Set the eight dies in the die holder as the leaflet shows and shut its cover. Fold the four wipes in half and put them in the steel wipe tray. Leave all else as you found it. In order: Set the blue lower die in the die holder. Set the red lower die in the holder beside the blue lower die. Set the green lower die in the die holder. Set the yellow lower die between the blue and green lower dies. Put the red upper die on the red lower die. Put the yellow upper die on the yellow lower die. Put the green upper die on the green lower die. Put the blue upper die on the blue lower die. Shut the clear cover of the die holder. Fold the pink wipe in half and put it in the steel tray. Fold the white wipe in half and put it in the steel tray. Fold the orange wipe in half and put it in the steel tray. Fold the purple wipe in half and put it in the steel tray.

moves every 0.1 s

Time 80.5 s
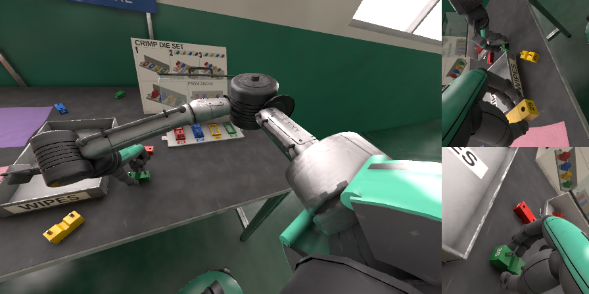C544 R451597311525597506478500598029t515524624i524567625m506568625r490540566l479539560e520535322 L383568254486597522415500447018t515470624i525437625m507437625r489457556l478458551e391541157 E463533

Rt500504500i500495500m500495500
Rt499504500i500495500m500495500
Rt499505500i500500499m501500500
Rt500505500i500501500
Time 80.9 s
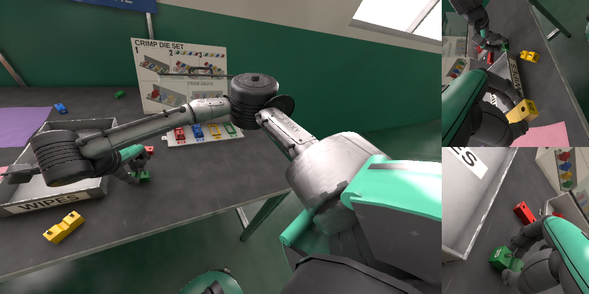C544 R451597311525597506478500598022t515527625i524564626m506564625r490540566l479539560e520535322 L383568254486597522415500447018t515470624i525437625m507437625r489457556l478458551e391541157 E463533

Rt501506499i499496499m500497499
Rt502520493i498488497m499489496r500500497l500500498
Rt504532486i497481494m499482493l500500497
Rt504536482i497480492m499481491r500500497 Lt506463483
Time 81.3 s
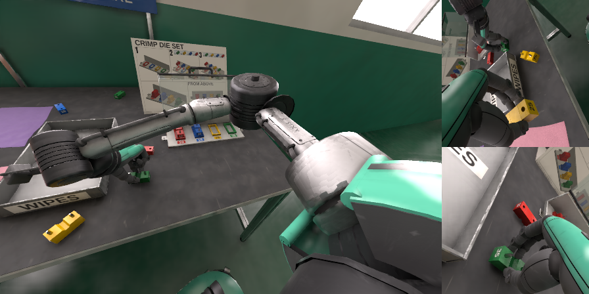C544 R451596311525597506478500598012t514535623i523561625m506561624r490540564l479539558e520535322 L383568254486597522415500447018t515470624i525437625m507437625r489457556l478458551e391541157 E463533

Rt504529488i498483494m499485493r500500497l501501497
Rr500500497
Rt505527488m499488495l501501498
Rt505528487r500500497l500500498
